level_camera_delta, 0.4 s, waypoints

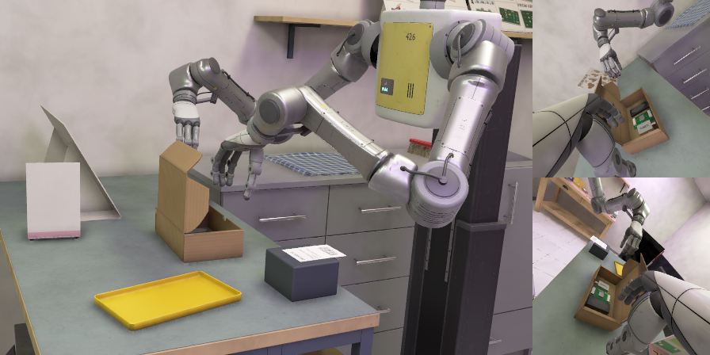R -191 333 1699, -4 99 -13, 20 -12 -97, 70, tips 12 8 134, 24 94 136, 6 94 135, -11 94 132. L -45 333 1380, -14 99 5, 60 12 -79, 69, tips 12 -8 134, 25 -93 135, 7 -93 135, -11 -94 132. Base. Camera 522, 1 22 98, 100 -6 0

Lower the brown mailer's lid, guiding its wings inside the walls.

R426481485499518484501t500499499i500499500m500500500r500500500 L442481453513483489501t500500500i500500500m500500500r500500500 B500500500
